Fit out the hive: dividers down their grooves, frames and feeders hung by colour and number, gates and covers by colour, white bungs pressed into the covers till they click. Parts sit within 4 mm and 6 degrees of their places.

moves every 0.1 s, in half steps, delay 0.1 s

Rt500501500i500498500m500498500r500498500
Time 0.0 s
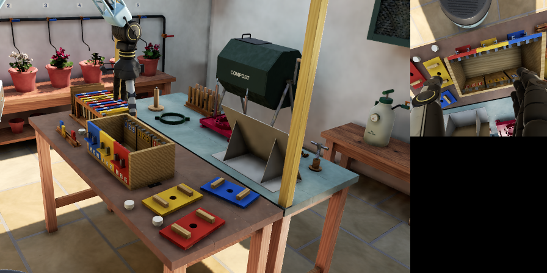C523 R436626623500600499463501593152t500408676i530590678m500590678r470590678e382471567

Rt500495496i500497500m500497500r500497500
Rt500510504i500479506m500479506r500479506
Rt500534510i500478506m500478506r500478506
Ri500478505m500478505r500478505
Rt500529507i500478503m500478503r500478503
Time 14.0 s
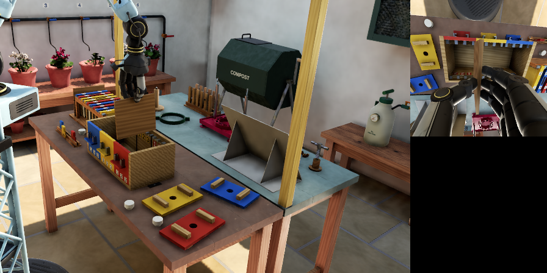C523 R442621629497599510437490577002t500487675i530513678m500513678r470513678e380464585

R498508496504500501500
R494504495
R495502496499500502500t500514494i500492497r500491496
R503504502498500503500
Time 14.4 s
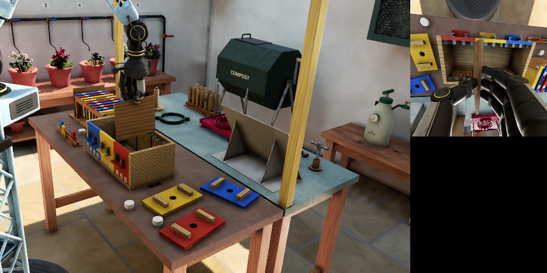C523 R441623629496599513437488577002t500487675i530513678m500513678r470513678e382464584

R508506506496500505500
R509508505496500505500
R505508504
R502510504499500502500
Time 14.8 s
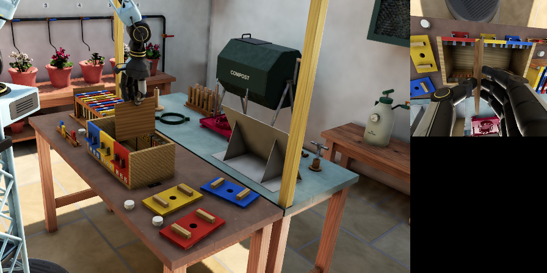C523 R442624629493599510438488577002t500487675i530513678m500513678r470512678e385466586

R500510503
R502512501
R502512501
R502510501499500502500
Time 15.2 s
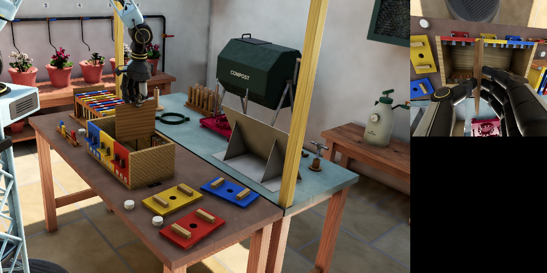C523 R443627630493599510438488577002t500487675i530513678m500513678r470512678e387467587

hold
hold
hold
R498522499
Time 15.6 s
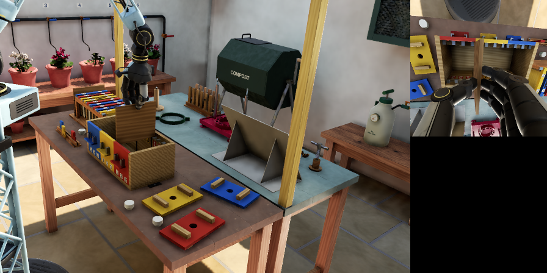C523 R443628630492599509438488577002t500487675i530513678m500513678r470512678e388468588

R498544499
R499562502
R499564502
R498568499
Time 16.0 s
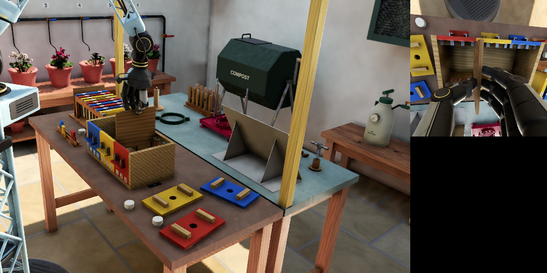C523 R443636630492599509438488577002t500487675i530513678m500513678r470512678e393472590

R500568497
R501566498
R500558500
R500542500
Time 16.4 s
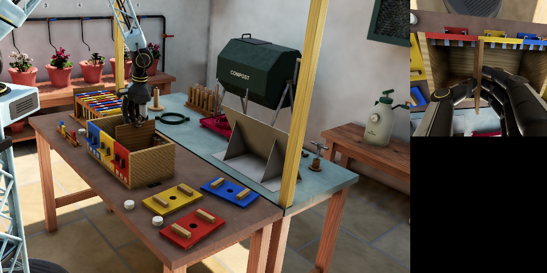C523 R443648630492599509438488577002t500487675i530513678m500513678r470512678e403480594

R498526499
R498516499
R498514499
R500508500
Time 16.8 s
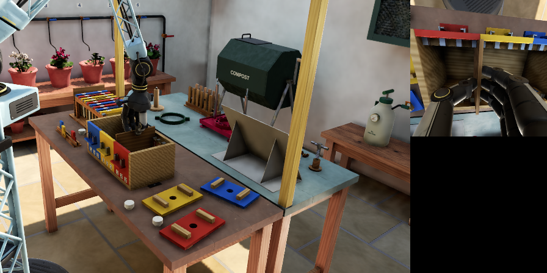C523 R443657630492599509438488577002t500487675i530513678m500513678r470512678e408484595

hold
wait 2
R500500500t500507497i500496498m500496498r500496498
Rt500499500i500499500m500499500r500499500
Ri500501500m500501500r500501500
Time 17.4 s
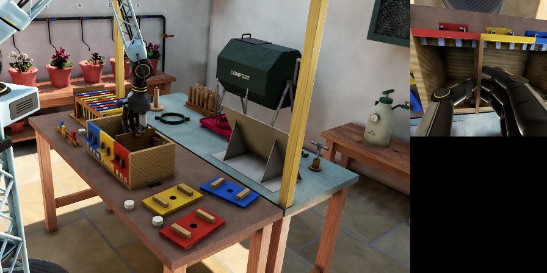C523 R443658630492599509438488577003t500487675i530513678m500513678r470513678e409485596

hold
Rt500500499i500501500m500501500r500501500
Rt500499500i500501500m500501500r500501500
Rt500495500i500505500m500505500r500505500
Rt500493500
Rt500495500
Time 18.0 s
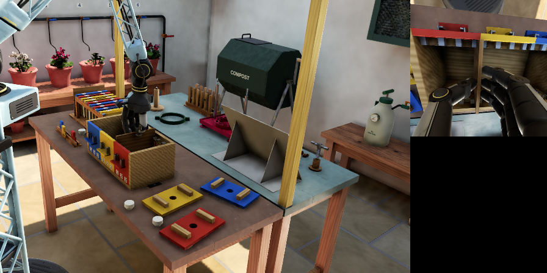C523 R443658630492599509438488577009t500484676i530515678m500515678r470515678e409485596

hold
R500490500
R500474500
R491462511
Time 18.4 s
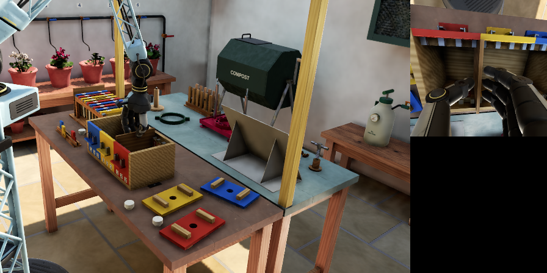C523 R443658630492599509438488577017t500479676i530519678m500519678r470519678e409484596

R480458532e456472517
R464470558
R451484581
R443498592
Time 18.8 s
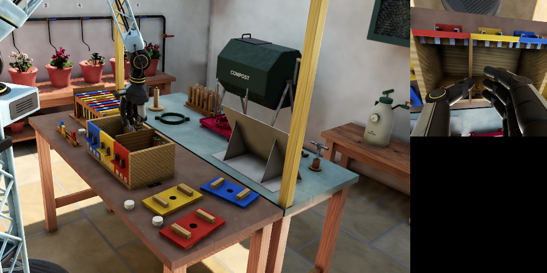C523 R439650636492599510438488577017t500479676i530519678m500519678r470519678e401479598

R441500598
R439500600
R439500600
R439500600
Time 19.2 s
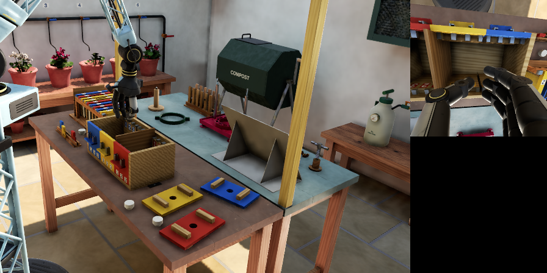C523 R429650653492599509438488577017t500479676i530519678m500519678r470519678e393480611

R438500599
R439498600501500498500
R439500597
R439500597
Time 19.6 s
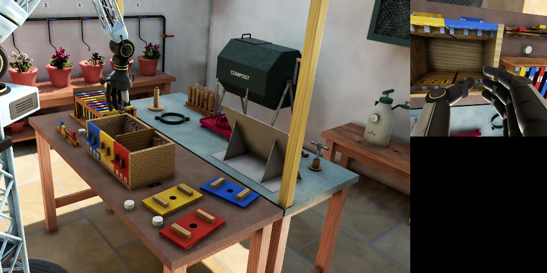C523 R415650677492599509438488577017t500479676i530519678m500519678r470519678e385482623

R441500598e451520556
R441500598
R438500599
R441500598
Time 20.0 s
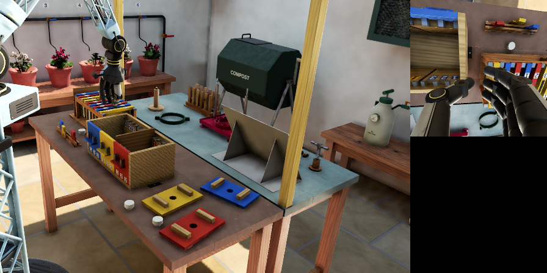C523 R403650698493599509438489577017t500479676i530519678m500519678r470519678e375487635

R441500598
R439500600
R439500600
R441500598
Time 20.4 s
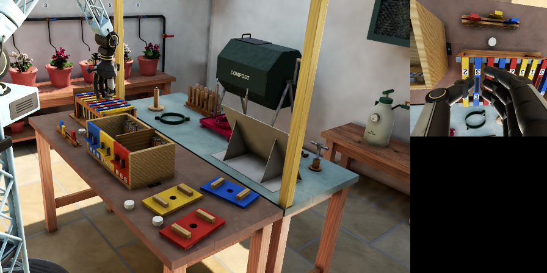C523 R392650716493599509438489577017t500479676i530519678m500519678r470519678e366492645

R441500598
R441500598e453542547
R439500597
R438500599
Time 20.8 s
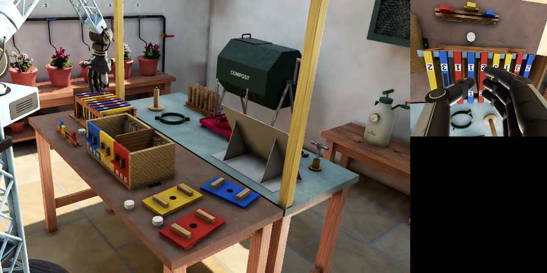C523 R379649740493599509438489577017t500479676i530519678m500519678r470519678e357501655

R441500598
R441500598
R441500598
R442500597
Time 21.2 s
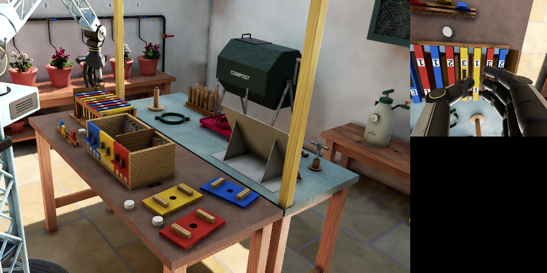C523 R366649760493599508438489577017t500479676i530519678m500519678r470519678e348512665

R446502592
R454506578
R467514555
R482516529
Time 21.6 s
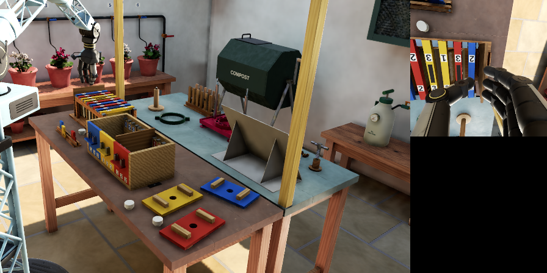C523 R355650779493599508438489577017t500479676i530519678m500519678r470519678e342527673

R494508511
hold
hold
hold
